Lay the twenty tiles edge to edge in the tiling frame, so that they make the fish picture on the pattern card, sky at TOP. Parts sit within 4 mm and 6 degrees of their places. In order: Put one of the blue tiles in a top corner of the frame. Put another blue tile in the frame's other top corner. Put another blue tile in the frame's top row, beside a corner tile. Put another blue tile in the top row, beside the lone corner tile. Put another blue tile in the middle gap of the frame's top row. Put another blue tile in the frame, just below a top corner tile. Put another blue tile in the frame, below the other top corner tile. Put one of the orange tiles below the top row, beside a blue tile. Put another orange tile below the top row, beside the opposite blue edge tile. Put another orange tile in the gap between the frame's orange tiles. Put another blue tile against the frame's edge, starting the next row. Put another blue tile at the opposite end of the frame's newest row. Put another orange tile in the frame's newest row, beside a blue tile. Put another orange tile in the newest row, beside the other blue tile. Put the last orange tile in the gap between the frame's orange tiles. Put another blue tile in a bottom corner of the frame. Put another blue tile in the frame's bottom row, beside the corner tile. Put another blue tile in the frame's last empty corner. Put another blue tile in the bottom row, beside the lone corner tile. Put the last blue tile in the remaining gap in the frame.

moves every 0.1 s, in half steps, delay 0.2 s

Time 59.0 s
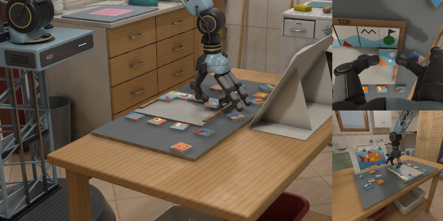C521 R535657687503600498584496445039t500467658i530615665m500530660r470614665e460503716

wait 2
R498508500500500498500
R498516500
R500516500
R502512500
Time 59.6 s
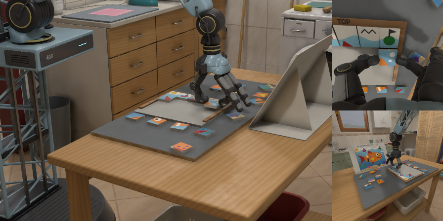C521 R535659687504600498584495445039t500467658i530615665m500530660r470614665e460504715

R504506501
R504504501
hold
R502500500
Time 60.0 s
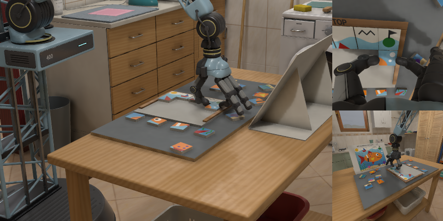C521 R536661687504600498584495445039t500467658i530615665m500530660r470614665e461505715

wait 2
Rt500501500m500498500
R500498500t500501500m500501500
Rt500499500
hold
Rt500498500m500502500
Rt500497500i500504497m500504500r500504497
Ri500507495m500503500r500507494
Ri500508494r500508493
